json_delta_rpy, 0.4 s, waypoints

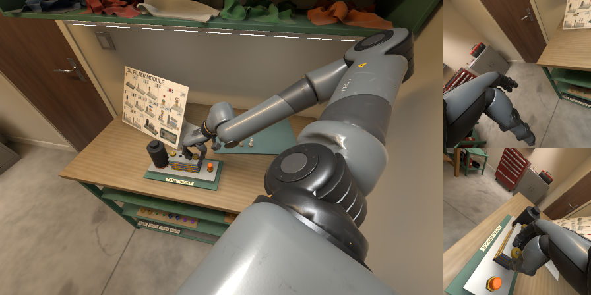R 452 -295 117, 0 0 -100, 86 52 0, 27, tips 16 25 123, 25 68 124, 6 69 125, -13 40 66. L 542 272 254, 0 0 -100, -100 0 0, 96, tips 17 13 122, 29 -106 123, 6 -107 125, -18 -107 121. Base. Head -48 48. Camera 103 -59 624, 45 -50 -74, -74 -67 0

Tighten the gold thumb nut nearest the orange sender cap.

{"right": {"position": {"x": -0.8, "y": -1.4, "z": 0.0}, "rotation": {"roll": -0.2, "pitch": -0.1, "yaw": 23.6}, "thumb": {"thumb_x": 0.0, "thumb_y": -0.2, "thumb_z": 0.0}, "index": {"index_x": -0.2, "index_y": -0.5, "index_z": 0.0}, "ring": {"ring_x": -0.3, "ring_y": 0.6, "ring_z": -0.7}}, "left": {"position": {"x": -0.2, "y": 0.0, "z": 0.2}}}
